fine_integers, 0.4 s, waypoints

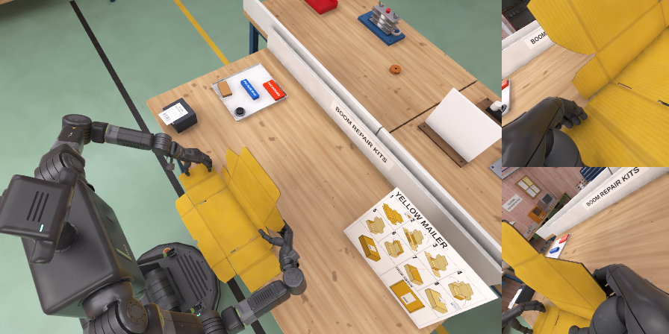R 490 -137 939, -32 92 -23, 93 26 -25, 52, tips 15 14 124, 21 81 125, 4 80 125, -13 80 122, -28 83 109. L 395 255 819, -3 -20 -98, -95 30 -4, 78, tips 15 0 124, 21 -94 126, 4 -92 125, -12 -94 122, -28 -95 107. Base. Camera 243 -389 2060, 26 39 -89, 85 -53 1
49027,-13731,93903,-12689,-13613,-6911,5179,1470,1370,12440,2107,8056,12505,405,8043,12544,-1252,8041,12189,-2792,8285,10877,39510,25542,81860,17607,-24218,2222,7793,1501,-3,12439,2114,-9378,12563,364,-9214,12544,-1240,-9381,12164,-2792,-9541,10689,0,0,0

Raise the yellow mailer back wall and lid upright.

45329,-14230,93303,-10013,-16755,-7946,5189,1479,1347,12440,2102,8026,12503,409,7995,12542,-1249,8059,12191,-2798,8300,10875,38922,25550,80235,17443,-24057,1903,7972,1319,-200,12471,2175,-9339,12568,374,-9900,12716,-1250,-9417,12162,-2793,-9552,10695,3,-12,-2
